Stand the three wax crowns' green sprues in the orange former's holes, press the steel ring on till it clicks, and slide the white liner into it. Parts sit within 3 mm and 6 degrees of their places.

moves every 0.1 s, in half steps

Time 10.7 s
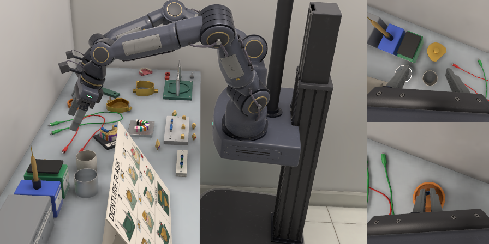C529 R404711659456588480458499591010e498637701 L428673547456589488474500596081e529598550

R503506502500500497500
R504510501501500496500
R504516501
R506520502
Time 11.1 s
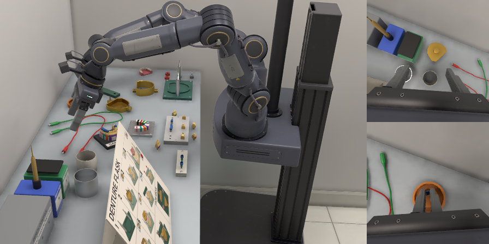C529 R403712659457588481458499591010e498639701 L428673547456589488474500596081e529598550

hold
R506512502
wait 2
R504506501502500497509
R504502501
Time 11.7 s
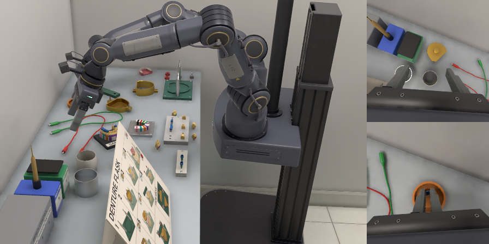C529 R404712659458589481458499591010e498639701 L428673547456589488474500596081e529598550

R503500500
hold
hold
hold
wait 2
